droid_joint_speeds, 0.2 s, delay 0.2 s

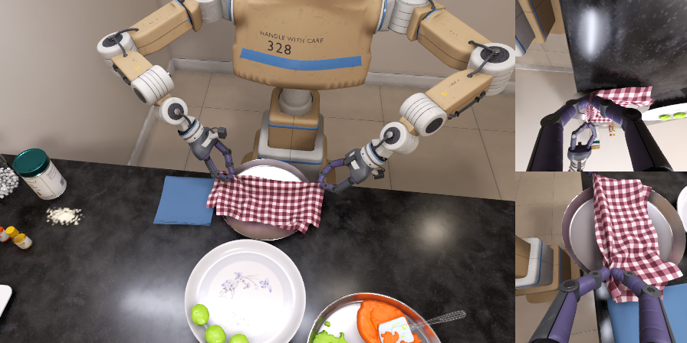R joints 79 47 -72 100 -66 11 154, 432 -162 46, 11 60 -79, 98 -17 0, 0, tips 0 5 143, 0 22 145. L joints 98 35 -104 95 -40 15 -13, 461 90 45, 12 -62 -77, 98 18 1, 0, tips 0 -7 143, 0 -22 146. Torso joints 487. Camera 1024 -19 867, -58 -7 -81, -11 99 0

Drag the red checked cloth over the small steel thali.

[0.00, 0.00, 0.00, 0.00, 0.00, 0.00, 0.00, 0.75, 0.000, -0.098, 0.011, 0.000, 0.045, 0.014, 0.00, 0.00, 0.00, 0.00, 0.00, 0.00, 0.00, 0.78, 0.000, 0.082, 0.005, 0.000, -0.044, 0.007, 0.000]
